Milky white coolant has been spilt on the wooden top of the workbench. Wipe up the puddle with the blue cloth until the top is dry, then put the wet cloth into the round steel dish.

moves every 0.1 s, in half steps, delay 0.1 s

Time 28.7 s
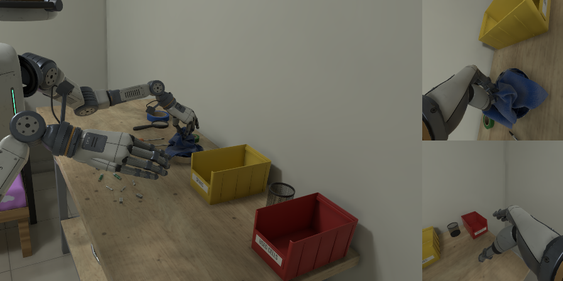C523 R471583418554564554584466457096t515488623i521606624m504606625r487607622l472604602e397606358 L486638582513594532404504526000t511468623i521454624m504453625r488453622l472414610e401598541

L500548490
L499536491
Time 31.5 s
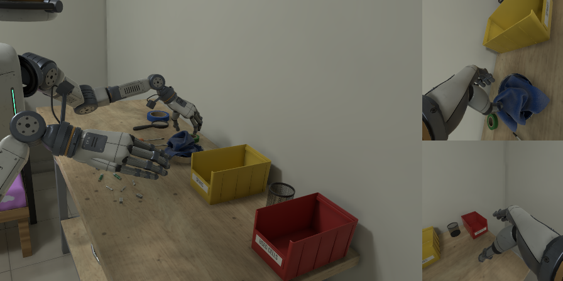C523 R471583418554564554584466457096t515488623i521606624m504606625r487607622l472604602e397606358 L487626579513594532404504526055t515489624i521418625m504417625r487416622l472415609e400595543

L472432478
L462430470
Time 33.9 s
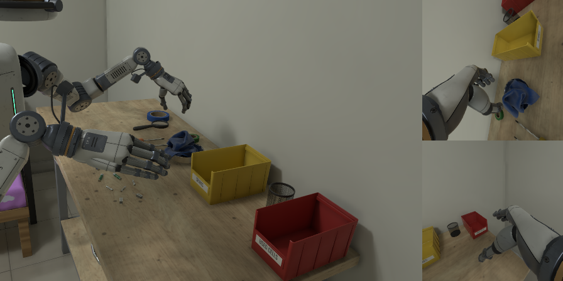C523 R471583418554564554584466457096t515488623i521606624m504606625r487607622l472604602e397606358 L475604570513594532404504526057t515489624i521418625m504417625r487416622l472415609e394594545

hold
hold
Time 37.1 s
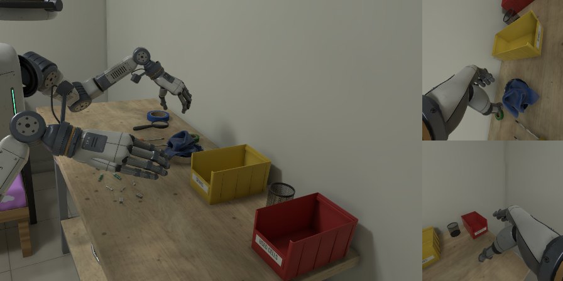C523 R471583418554564554584466457096t515488623i521606624m504606625r487607622l472604602e397606358 L475604570513594532404504526057t515489624i521418625m504417625r487416622l472415609e394594545

hold
hold
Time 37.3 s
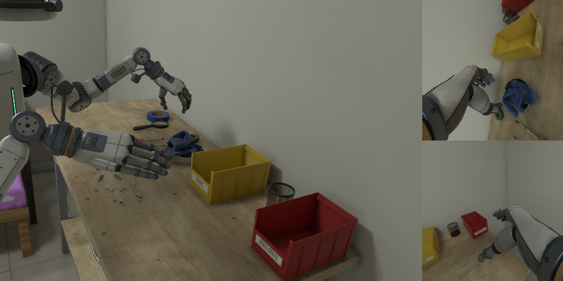C523 R471583418554564554584466457096t515488623i521606624m504606625r487607622l472604602e397606358 L475604570513594532404504526057t515489624i521418625m504417625r487416622l472415609e394594545

hold
hold
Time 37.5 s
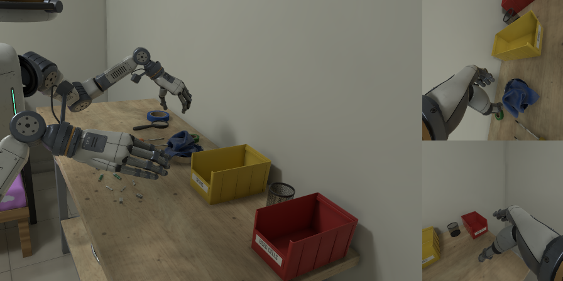C523 R471583418554564554584466457096t515488623i521606624m504606625r487607622l472604602e397606358 L475604570513594532404504526057t515489624i521418625m504417625r487416622l472415609e394594545

hold
hold
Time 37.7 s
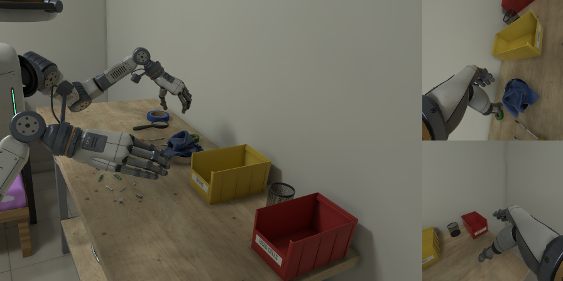C523 R471583418554564554584466457096t515488623i521606624m504606625r487607622l472604602e397606358 L475604570513594532404504526057t515489624i521418625m504417625r487416622l472415609e394594545

hold
hold
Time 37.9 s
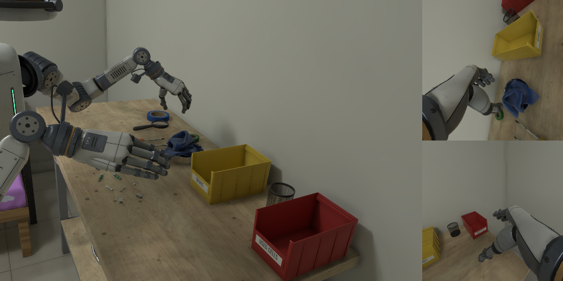C523 R471583418554564554584466457096t515488623i521606624m504606625r487607622l472604602e397606358 L475604570513594532404504526057t515489624i521418625m504417625r487416622l472415609e394594545

hold
hold
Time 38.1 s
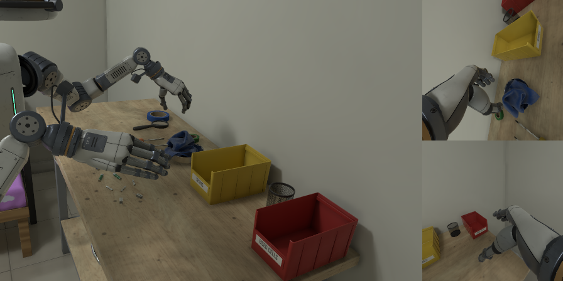C523 R471583418554564554584466457096t515488623i521606624m504606625r487607622l472604602e397606358 L475604570513594532404504526057t515489624i521418625m504417625r487416622l472415609e394594545

done
